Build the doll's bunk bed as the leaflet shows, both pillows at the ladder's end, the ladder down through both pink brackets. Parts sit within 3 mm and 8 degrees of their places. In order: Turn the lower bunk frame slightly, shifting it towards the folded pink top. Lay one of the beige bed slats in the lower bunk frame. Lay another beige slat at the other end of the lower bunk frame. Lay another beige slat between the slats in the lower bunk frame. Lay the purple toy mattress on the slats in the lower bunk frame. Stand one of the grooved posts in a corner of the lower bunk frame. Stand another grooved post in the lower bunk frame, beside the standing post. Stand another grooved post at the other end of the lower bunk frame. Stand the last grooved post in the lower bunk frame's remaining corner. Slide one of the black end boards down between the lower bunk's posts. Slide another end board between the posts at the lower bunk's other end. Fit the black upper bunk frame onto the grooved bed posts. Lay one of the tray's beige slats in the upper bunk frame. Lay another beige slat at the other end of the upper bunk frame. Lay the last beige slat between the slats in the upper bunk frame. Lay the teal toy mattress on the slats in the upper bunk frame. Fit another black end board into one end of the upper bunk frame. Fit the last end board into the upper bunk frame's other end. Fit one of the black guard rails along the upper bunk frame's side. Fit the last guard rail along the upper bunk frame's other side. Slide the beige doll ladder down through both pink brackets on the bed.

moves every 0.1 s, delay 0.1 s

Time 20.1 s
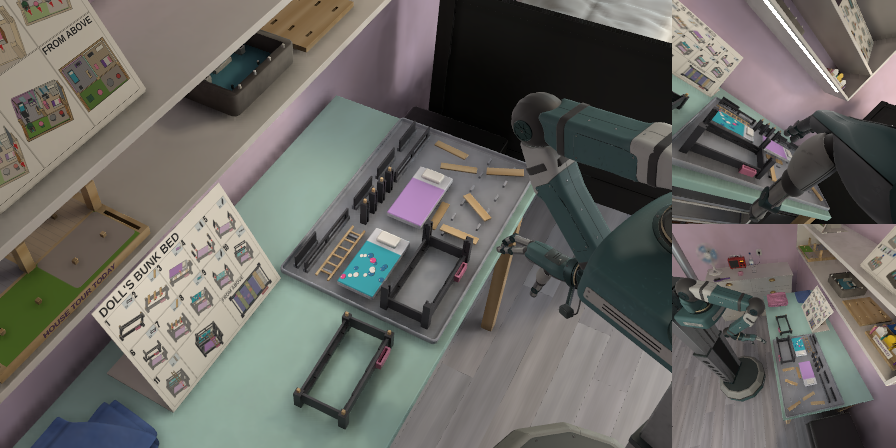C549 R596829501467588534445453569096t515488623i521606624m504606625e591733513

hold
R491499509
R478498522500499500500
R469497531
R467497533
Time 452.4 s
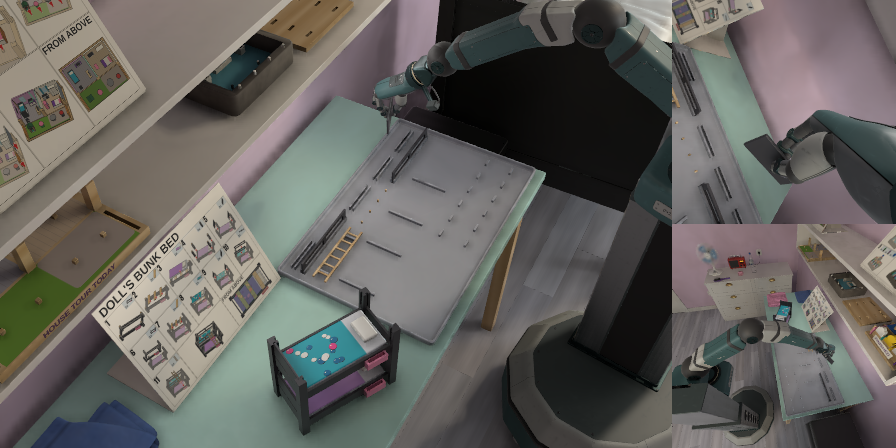C549 R528811607501597526401497515000t515538624i523553625m507554625e623713558

R480500449500492501500
R482500449499492501500
R484500448499493501500
R485500447499492501500
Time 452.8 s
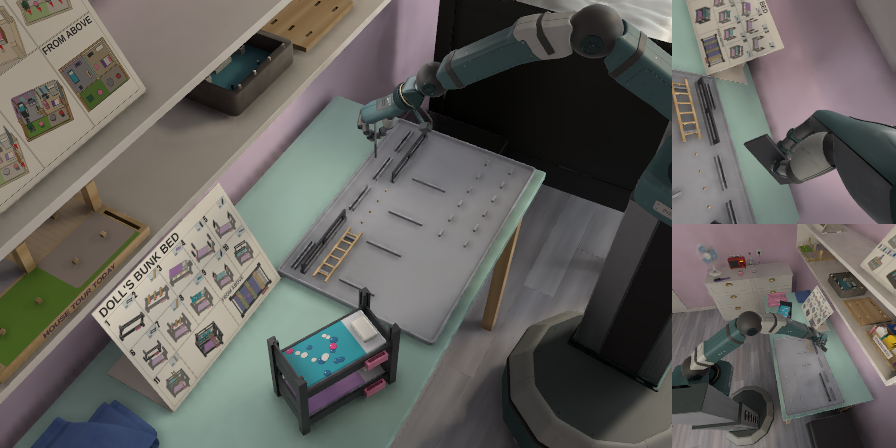C549 R519811586497597525400496503000t515538624i523553625m507554625e620713549

R487500447500492501500
R489499447500492501500
R490499447499492501500
R492500446499492501500
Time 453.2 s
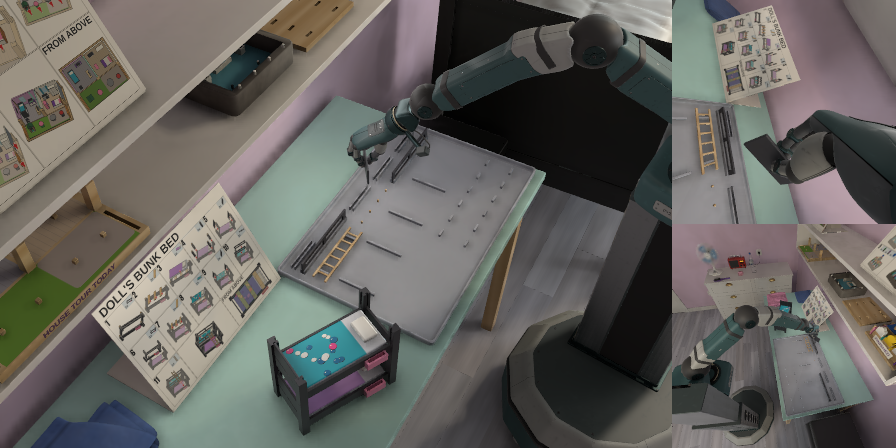C549 R513811564492597525401494491000t515538624i523553625m507554625e618712540

R494500445499492501500
R495500445500492501500
R497500446500492501500
R499500446499492501500
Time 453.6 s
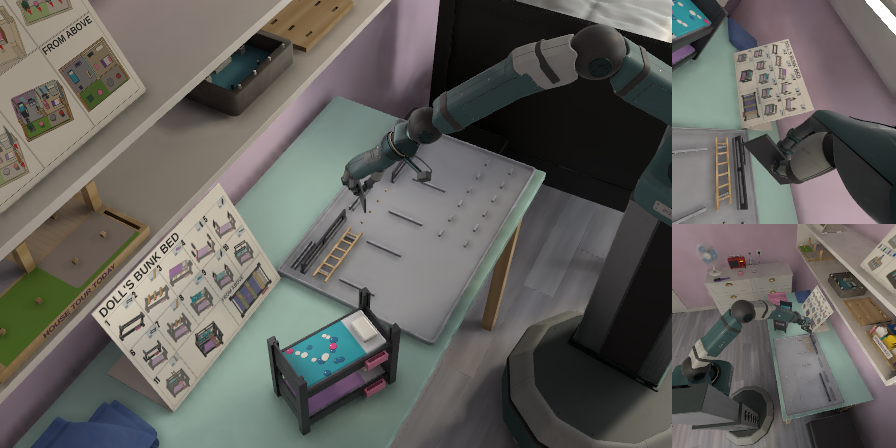C549 R510811541488597523402493479000t515538624i523553625m507554625e617712531

R500499446499492501500
R503500445499492501500
R505500445499492501500
R506500446499492501500
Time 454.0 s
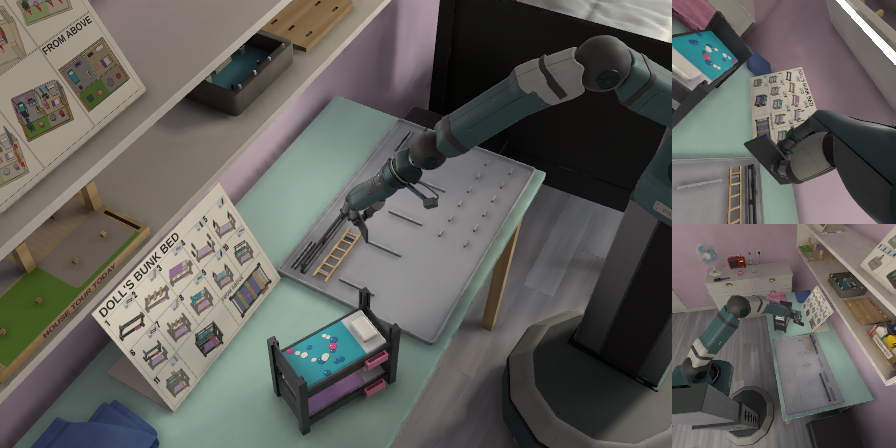C549 R511811518484597520406491468000t515538624i523553625m507554625e617711522

R507500447499492501500
R509500447499492501500
R511500447499492500500
R513501448499492500500
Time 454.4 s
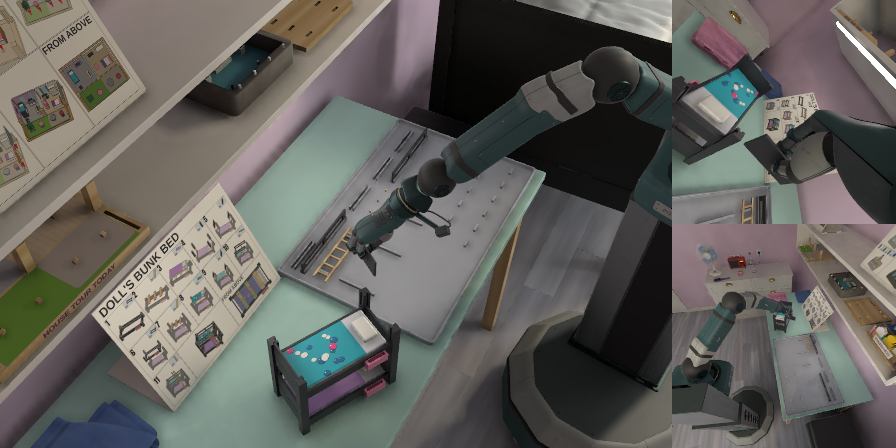C549 R513811495480596517410490457000t515538624i523553625m507554625e619711513

R514502451499492501500
R512509459499494501500t503520492i499491497
R509515470499495500500
R505512483
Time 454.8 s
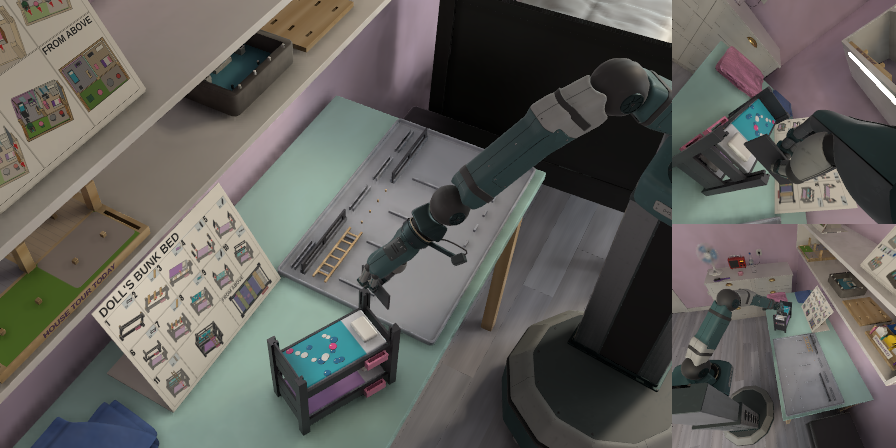C549 R518814476478597514415489448000t515539624i524553625m507554625e619712506

hold
hold
R501500499
hold
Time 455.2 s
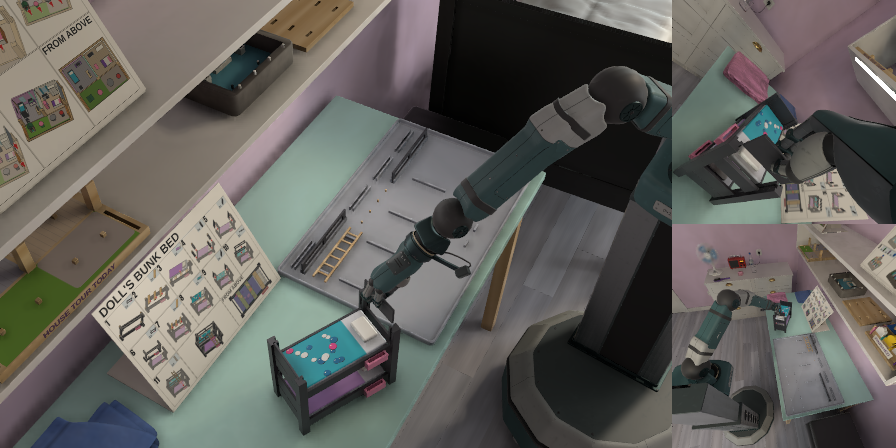C549 R519816474478597514416488447000t515539624i525552626m507554625e619713505

hold
R500485500
R500473500
R500478500
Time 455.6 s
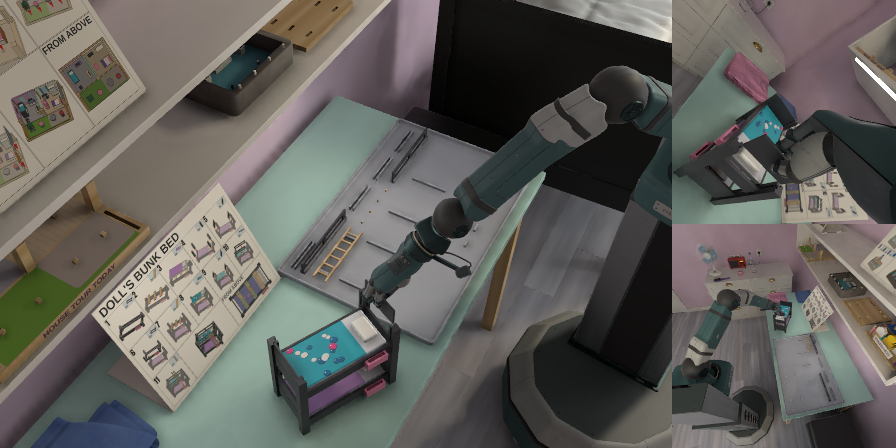C549 R519812473478597514416488447000t515539624i525552626m507554625e621710506

hold
hold
hold
hold
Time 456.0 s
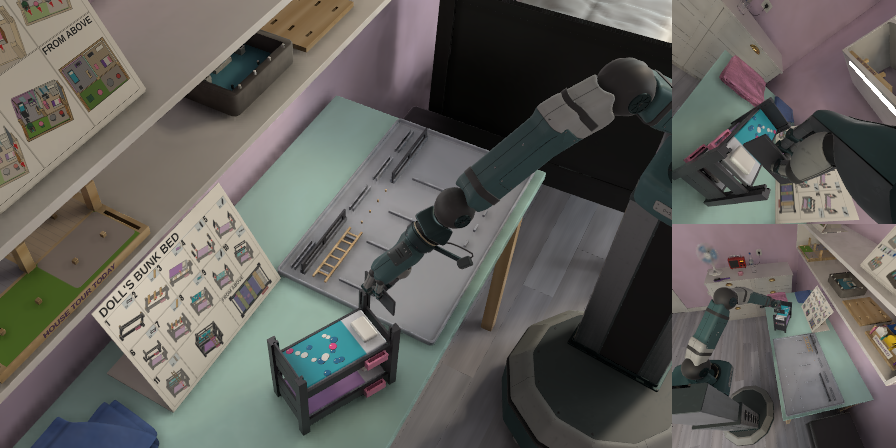C549 R519809473478597514416489447000t515539624i525552626m507554625e622709506

hold
B504500503
B515500510
R499500499 B528500517
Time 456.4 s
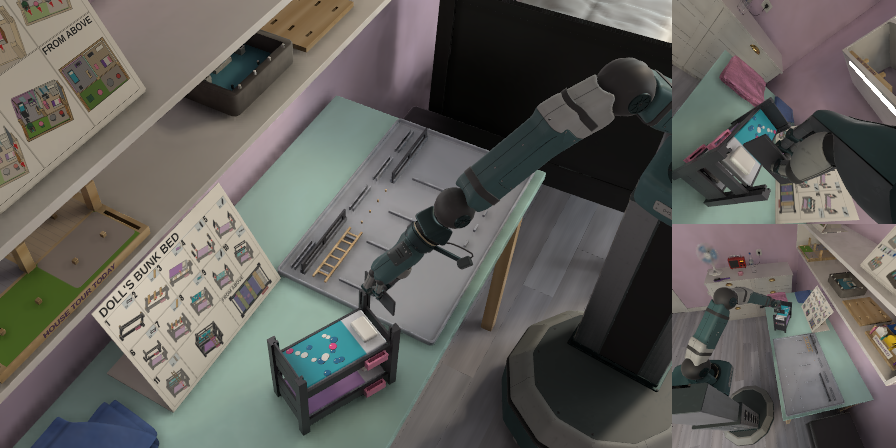C549 R519808472478597513416488446000t515539624i525552626m507554625e620709503

B533501519
B526500515
hold
hold
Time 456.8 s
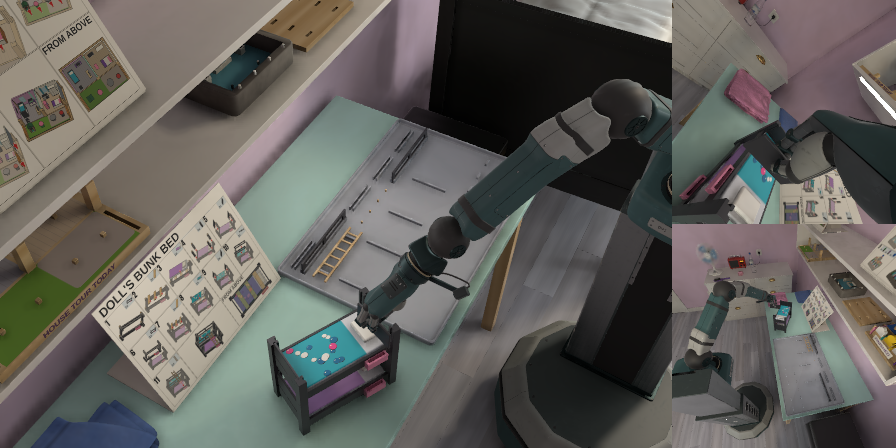C549 R515809453477597513419489442000t515539624i525552626m507554625e616709491

hold
hold
hold
hold
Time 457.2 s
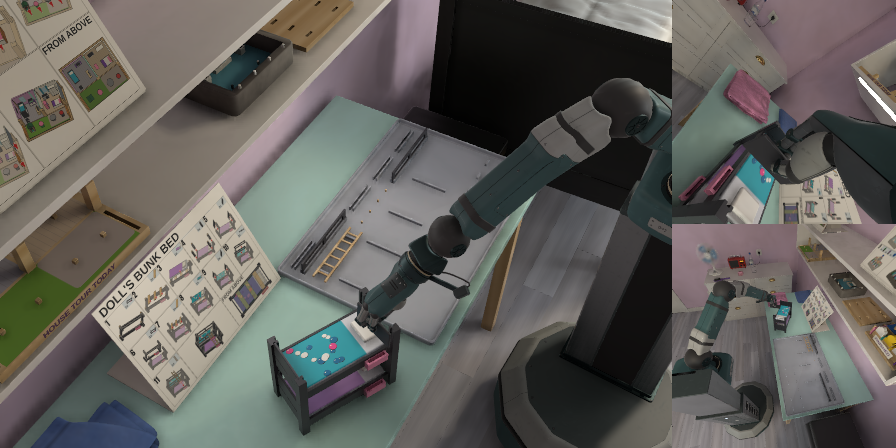C549 R515809454477597513419489442000t515539624i525552626m507554625e616709492

hold
hold
hold
hold
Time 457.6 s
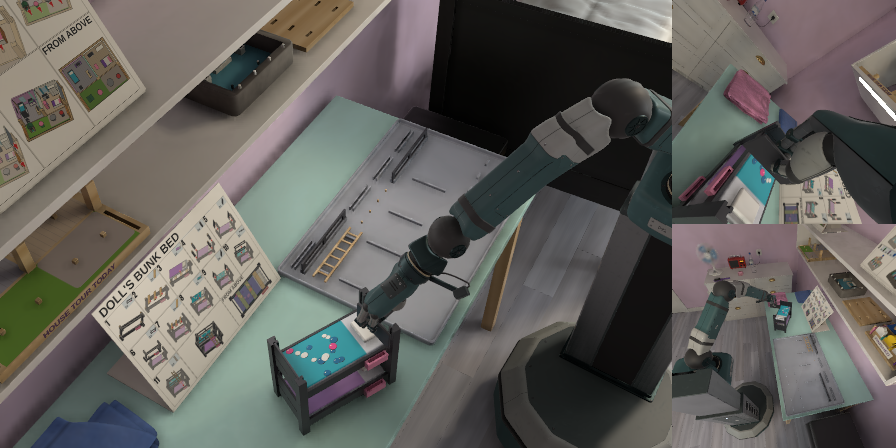C549 R515808454477597513419488442000t515539624i525552626m507554625e616709492

R504500519500502500500
R507502536501504500500
R508503543501505500500
R508505540501505500500
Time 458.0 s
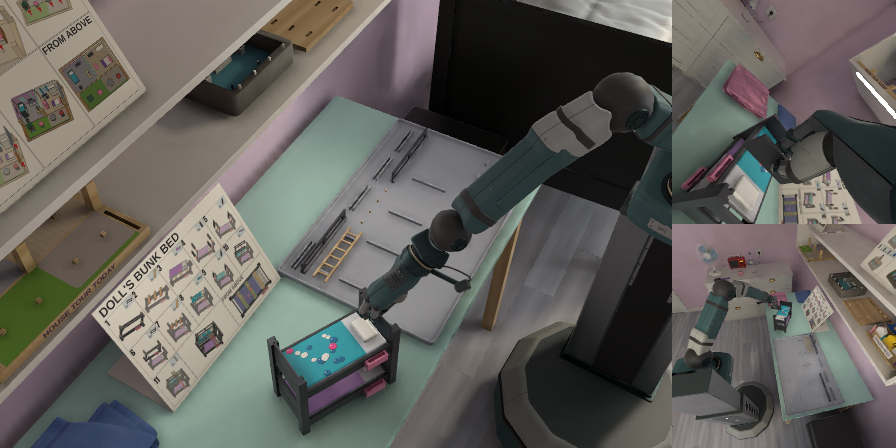C549 R517809464478596514417489446000t515539624i525552626m507554625e617705497

R505513527501504499500t504520492i497491496m498492496
R502520514
R500515506
R500505503m500493497
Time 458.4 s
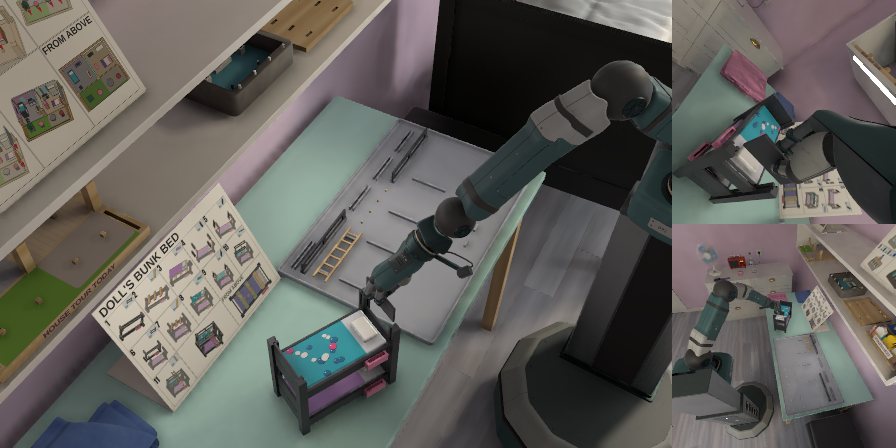C549 R519815473479596516414490449000t515539624i525552625m506554625e616706499

hold
R500500500
hold
R500503500501499501500
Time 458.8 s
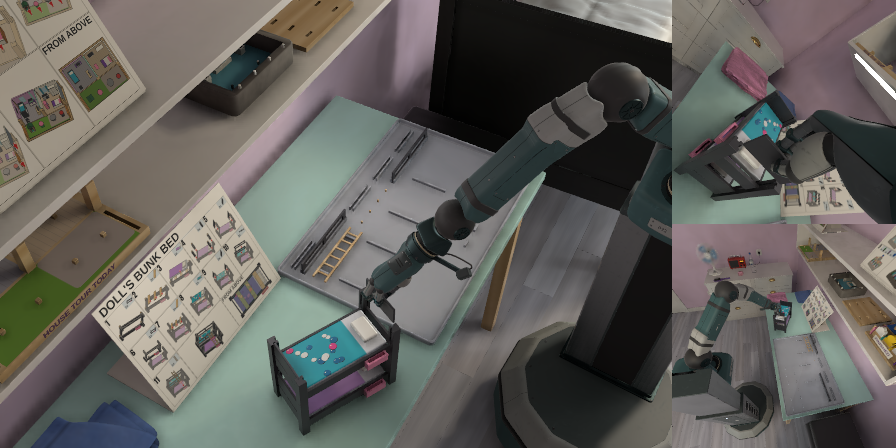C549 R519815474479596516414490449000t515539624i525553625m507554625e616706499

R501506501
R501506501501499500500
R500505501
R500504500
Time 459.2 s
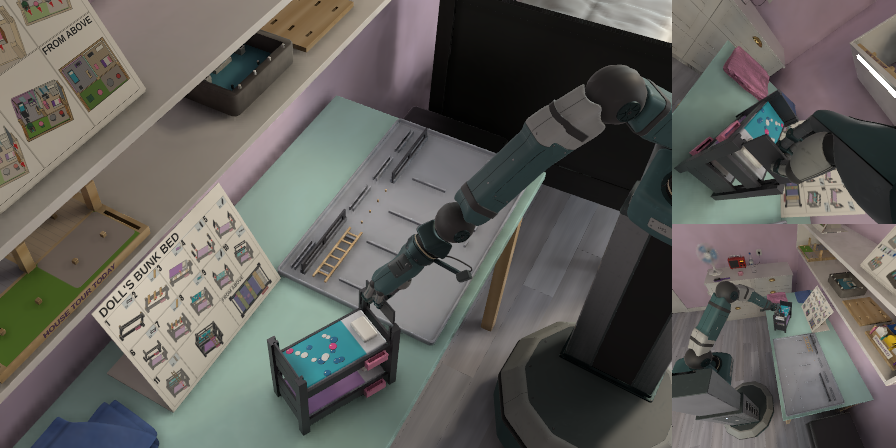C549 R520818474478596517415490448000t515539624i525553625m507554625e615708499

R500503500
R501502500
Rm499492496
hold
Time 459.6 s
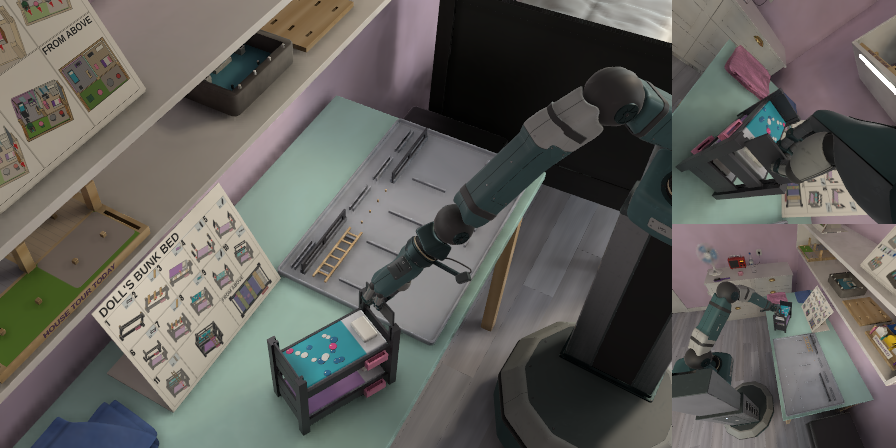C549 R520819474478596517415490448000t516539624i525553625m507554625e615708499

R500500500
R500502500
R500508500
R500516500
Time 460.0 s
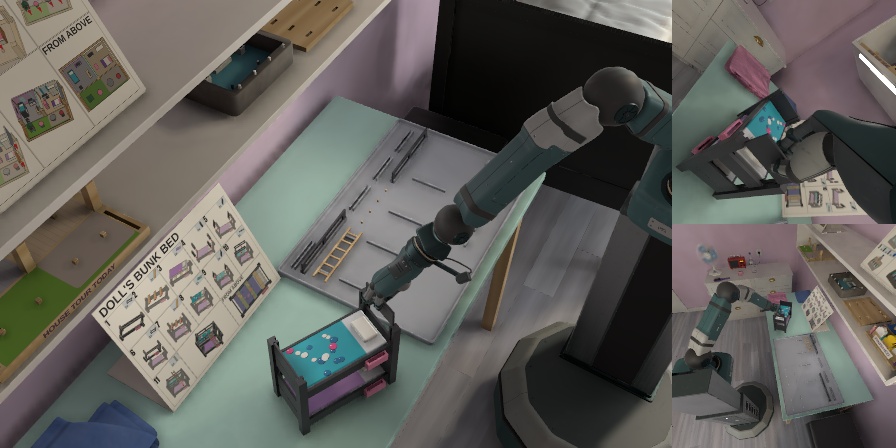C549 R520819474478596517415490448000t516539624i525553625m506554625e614709499

R500519500
R500518500
R501515500
R500511500
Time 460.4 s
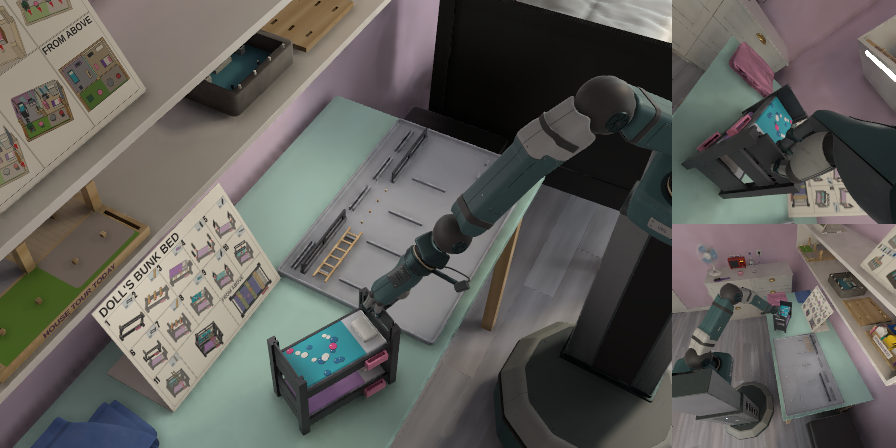C549 R520827474478596517415490448000t516539624i525553625m506554625e611714498

R500506500
R500502500
hold
R501502500500500500500
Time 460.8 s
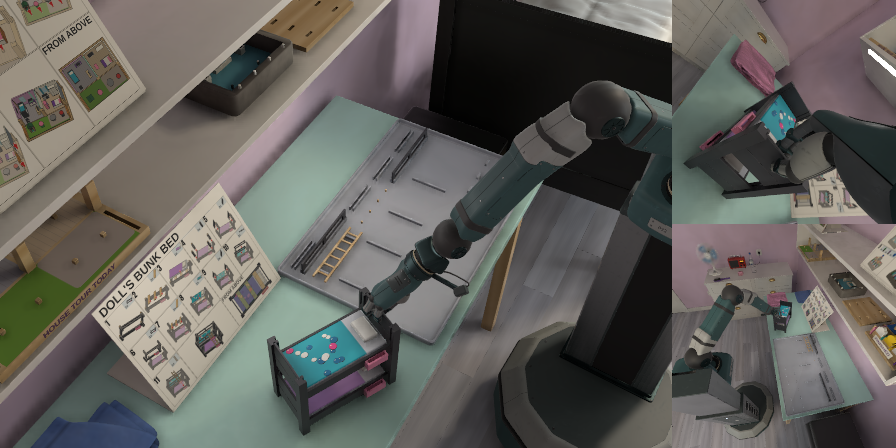C549 R520829474478596517415490448000t516539624i525553625m506554625e610714498

hold
Ri496490495
R500502500t503515495i497492497m499494498
Rt501505498i499497499m500498499
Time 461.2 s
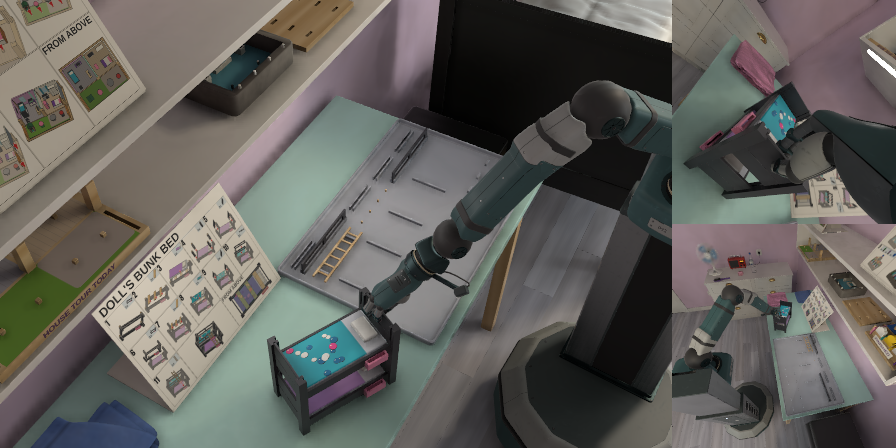C549 R520829474478596517415490448000t515539624i524553625m506554625e610714498

Rt500499500i501501500m500501500
Rt500497500i501503500m500503500
Rt500495500i501505500m500505500
Rt500492500i501510500m500509500
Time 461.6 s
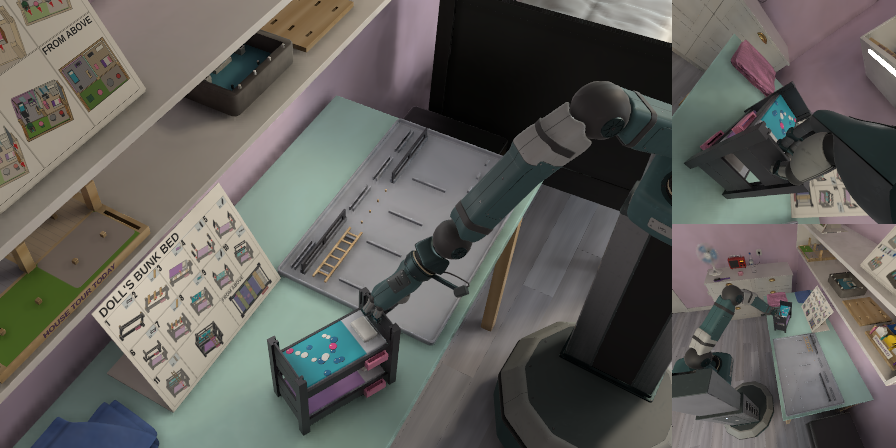C549 R520830474478596517415490448006t515536624i525556625m506557625e610715498

Rt500495500i499508500m500506500
Ri499504500
R500498500
R500490500
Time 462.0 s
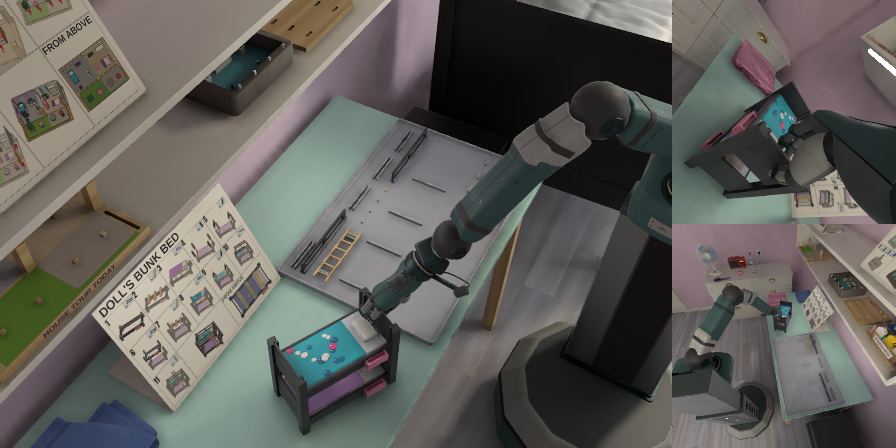C549 R520829474478596517415490448017t515531624i524563625m506563625e610714498

R501480500
R501469501
R501465500
R500477500
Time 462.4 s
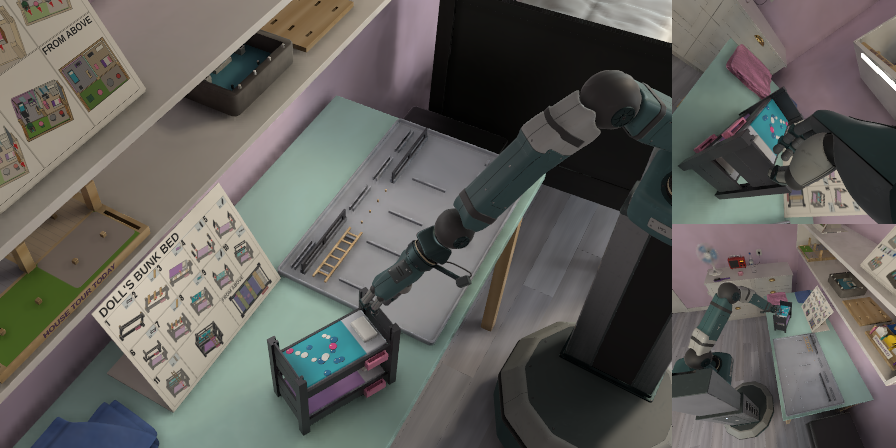C549 R520818474478596517415490448017t515531624i524563625m506563625e615707499

R500492500
hold
hold
hold
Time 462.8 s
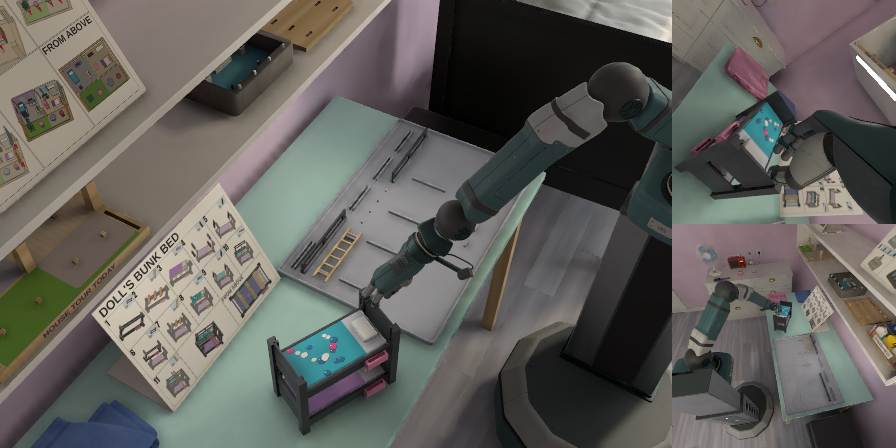C549 R520816474478596517415490448017t515531624i524563625m506563625e616706499

B501500499
B509500493
B522500483
B537499475
R498502498 B549499469
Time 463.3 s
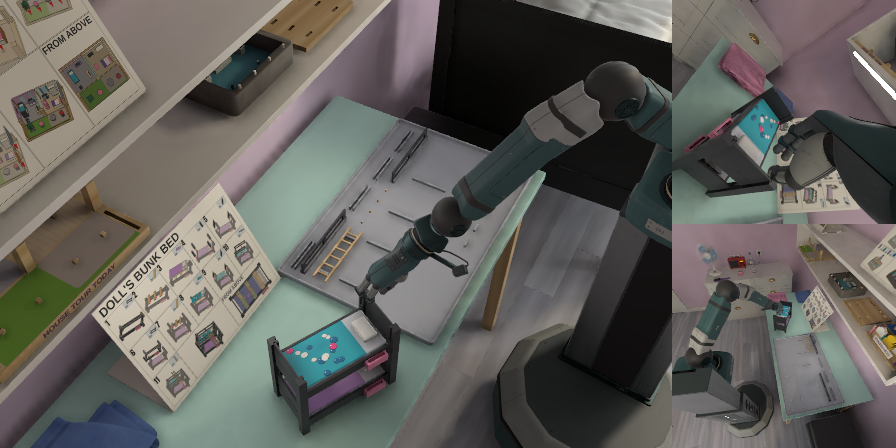C549 R515815477479596518413490452017t515531624i524563625m506563625e609706496

B555499464
B555499462
R500500502 B550499462
B541499469
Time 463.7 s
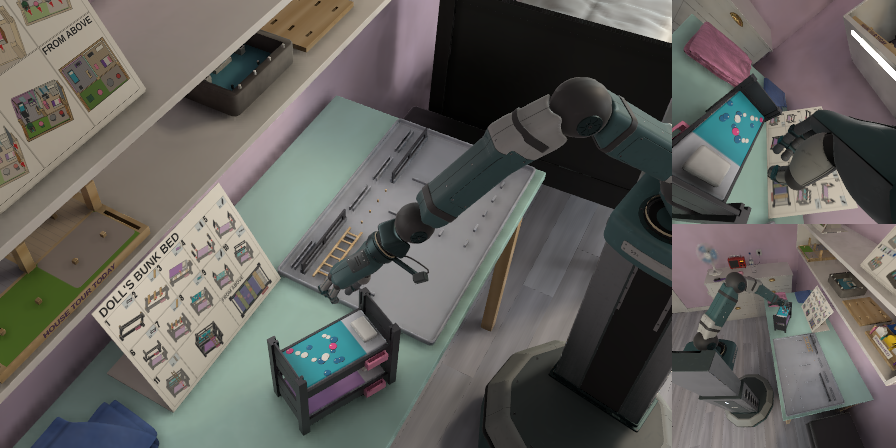C549 R495816478481596521408490462017t515531624i524563625m506563625e592706487

B527500479
R501499500 B512500492
R502498500
hold
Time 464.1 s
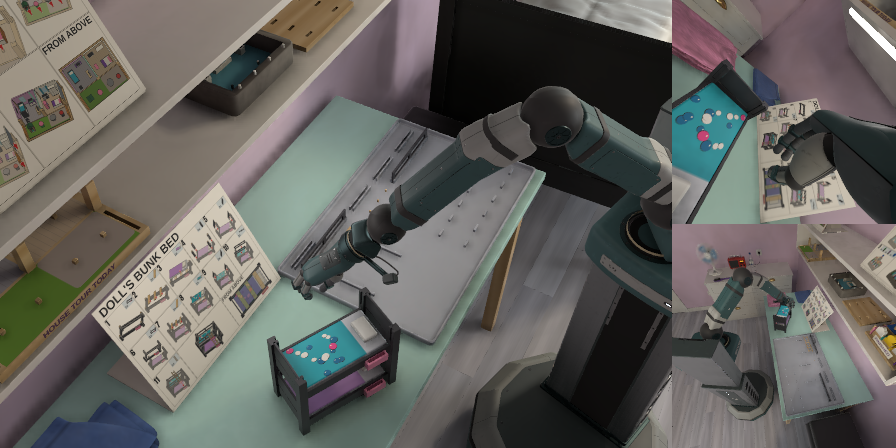C549 R487816479482596521406490466017t515531624i524563625m506563625e586706484

hold
hold
hold
hold
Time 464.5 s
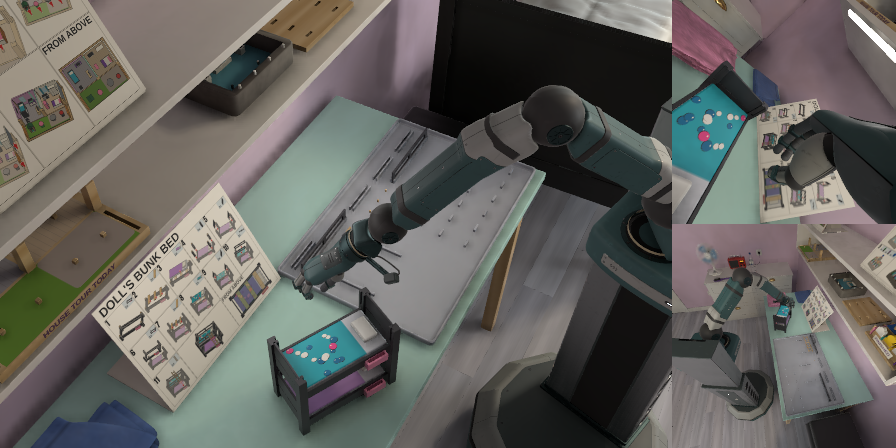C549 R487816480482596521406490466017t515531624i524563625m506563625e586706485

hold
hold
hold
R500509519498506499500t500499500i500501500m500501500
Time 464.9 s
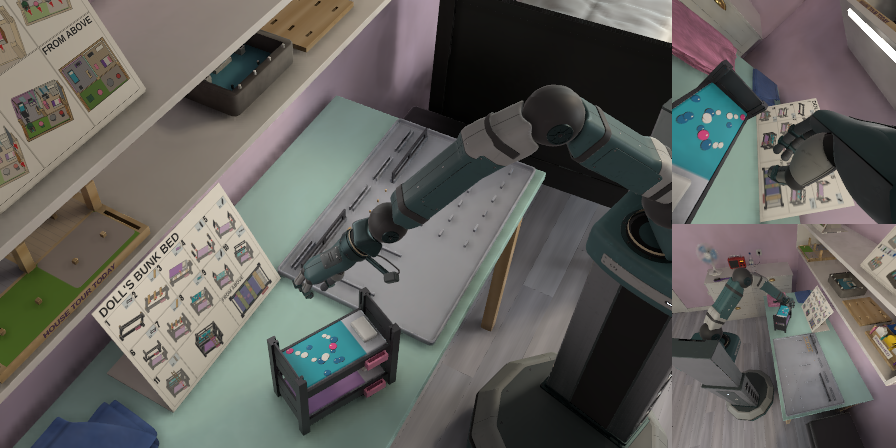C549 R487816480482596521406490467017t515531624i524563625m506563625e586706485

R500518539495512498500
R499522547494514498500
R499521547494514498500
R500521547495514498500
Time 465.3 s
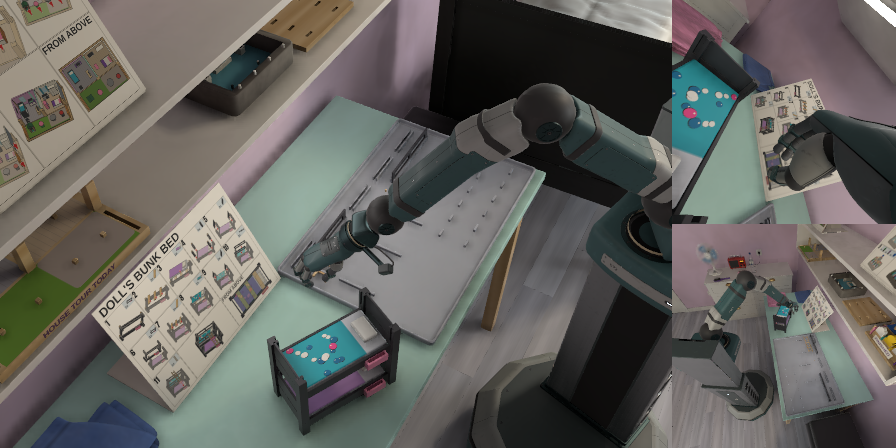C549 R488823495488598517402491483019t515530624i524563625m506564626e583711493

R501522548495514498500
R500522549495514499500
R500522548495514499500
R500521547495514499500
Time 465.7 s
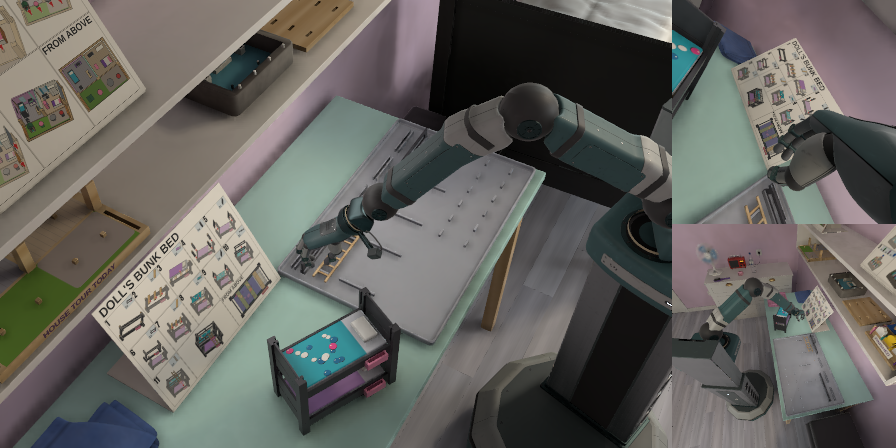C549 R488833515494599511400493505019t515530624i524564625m506564626e579719502

R501521548495514499500
R501522548495514500500
R501522548495514500500
R501521548495514500500
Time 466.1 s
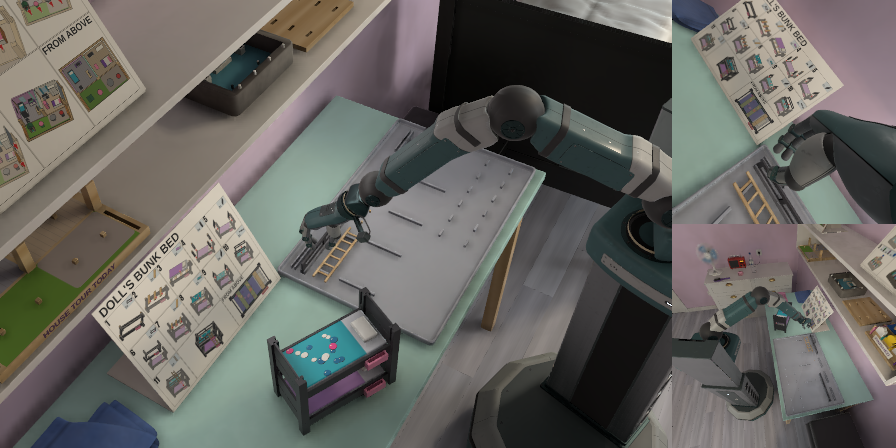C549 R488842535496600504404496526019t515530624i524564625m506564626e578729512

R501521547495514500500
R501522546495513500500
R501523543495512500500
R501526531497509500500
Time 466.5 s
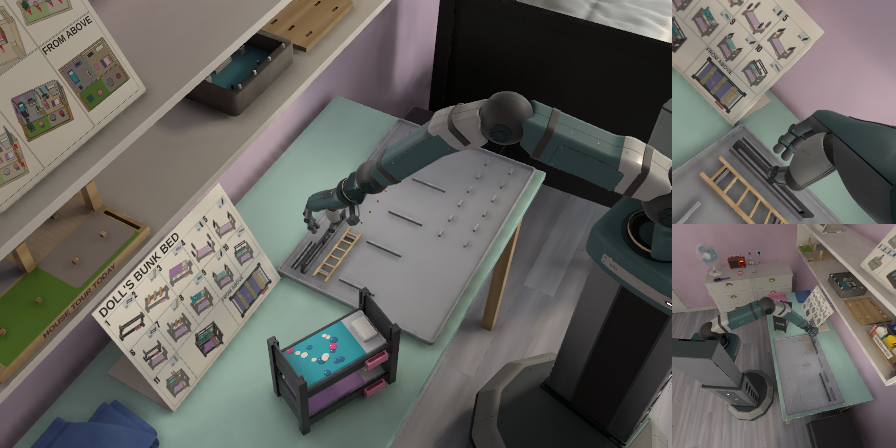C549 R489852554497600496411499546019t515530624i524564625m506564626e577742522

R501527517
R501517506500501501500
hold
hold
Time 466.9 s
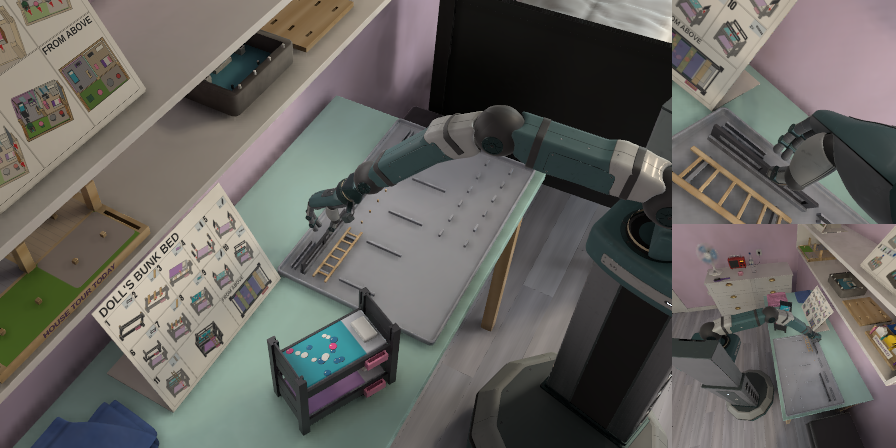C549 R489861560497600494414500551019t515530624i524564625m506564626e577749524

R500500500500500500500
R500500500
R500501500
R500507500
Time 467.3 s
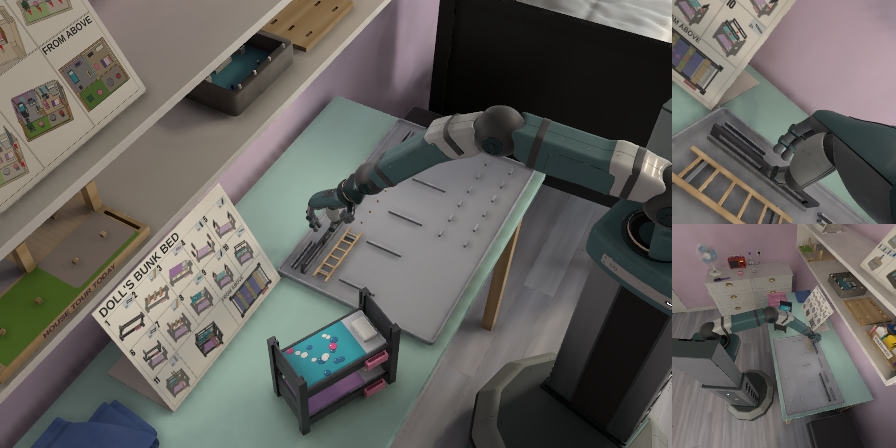C549 R489861560497600494414500551019t515530624i524564625m506564626e577749524

R501514499
R501516499
R500513499
R500507500
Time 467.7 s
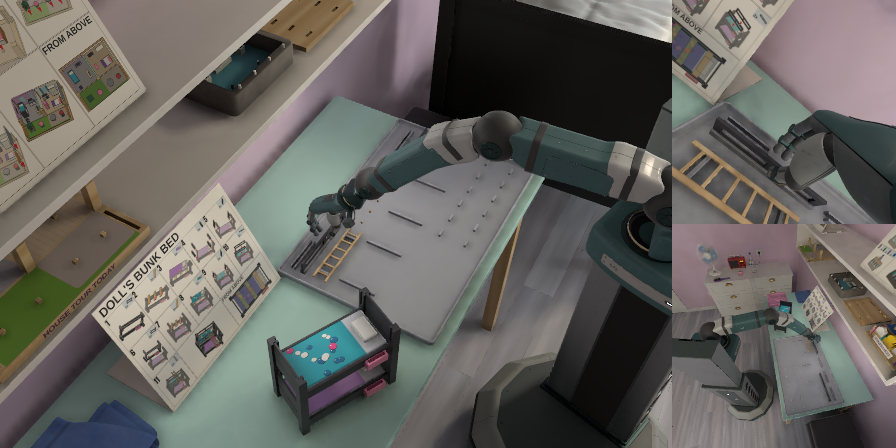C549 R489866560497600494414500551019t515530624i524564625m506564626e577755524

R500502500
R500500500
Rt500505500i500495500m500495500
hold
Ri500494500m500494500
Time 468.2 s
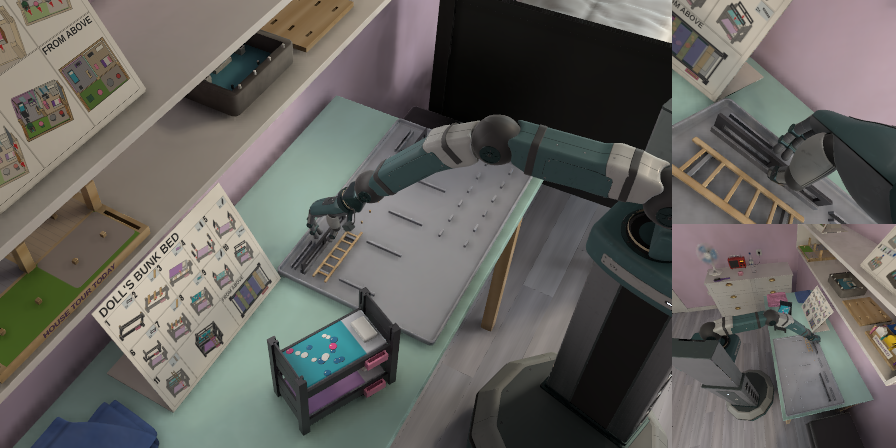C549 R489867560497600494414500551015t515532624i524561626m506562626e576755524

Rt500504500i500494500m500494500
Rt500504500i500494500m500494500
Rt500504500i500494500m500494500
Rt500504500i499495499m500495499
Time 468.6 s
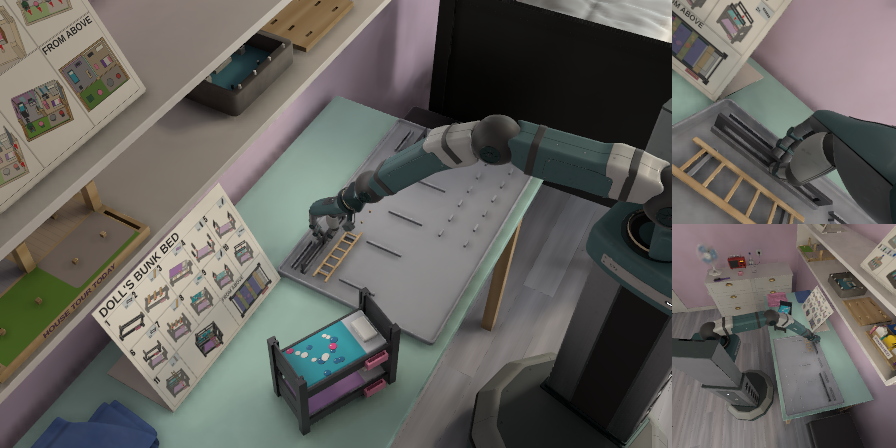C549 R489867560497600494414500551003t515536624i524555626m506555626e576755524

Rt500504498i499497498m500498498
Rt501513495i498495497m500495496
Rt502520491i498492496m499492495
R500499500t503520492i497491496
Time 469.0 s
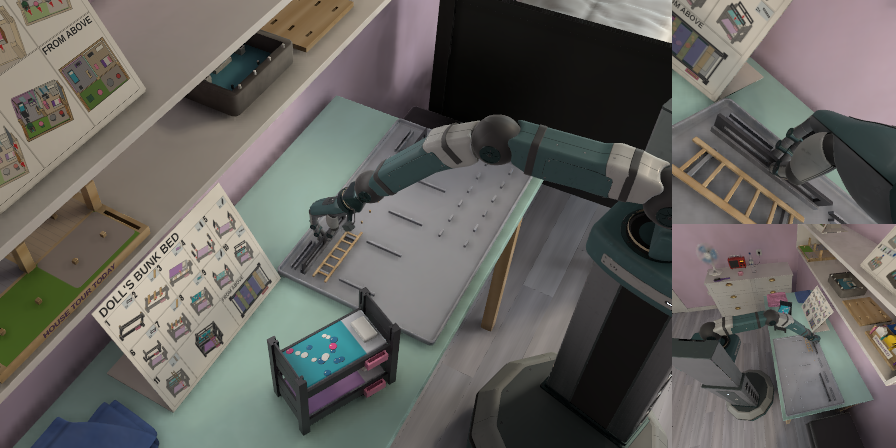C549 R489867560497600494414500551001t515538624i524553625m507553625e576755524

R500493500m499491496
R500486500t502518493
R500477500
R500471500m499491495
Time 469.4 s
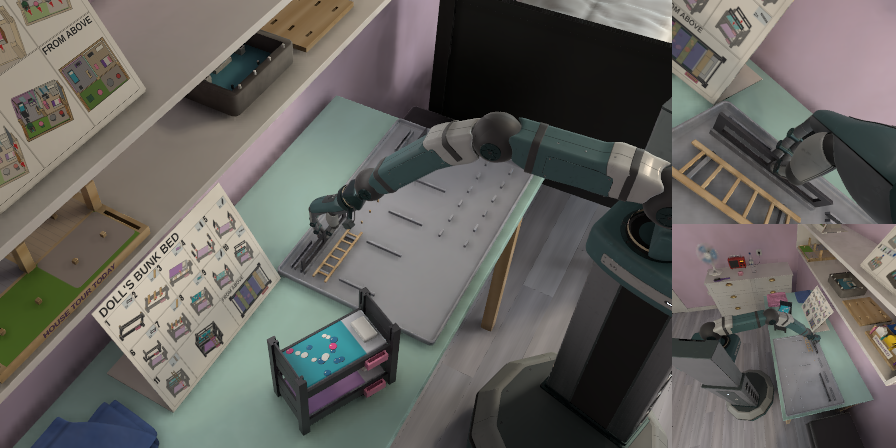C549 R489863560496600494414500551000t515538623i523553625m506553625e577750524

R500464500
R500459500
R500456500
R500456500
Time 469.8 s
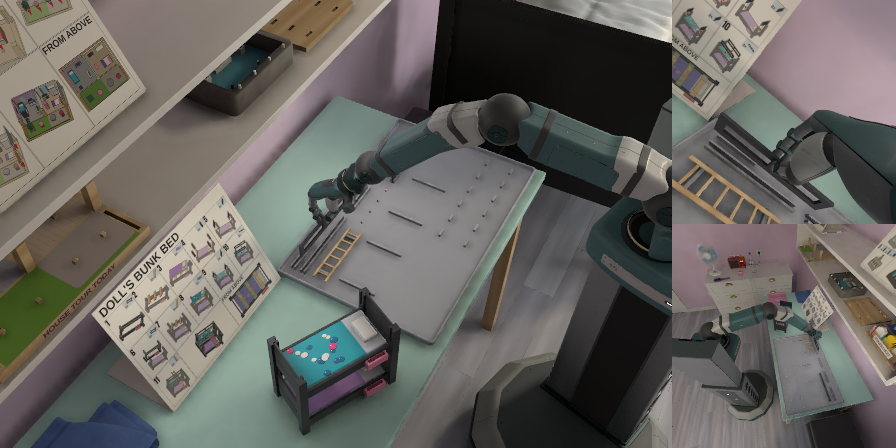C549 R489847560496600494414500551000t515538624i523553625m506553625e579736523

R500456499
R500457499
R500457500
R500456500
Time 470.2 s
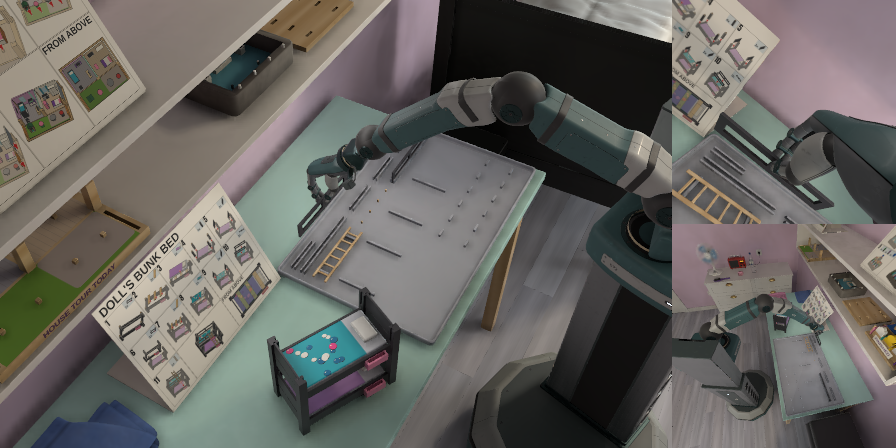C549 R489828560496600494414500551000t515538624i523553625m506553625e583723521

R500456500
R500460500
R500475500
R500491500
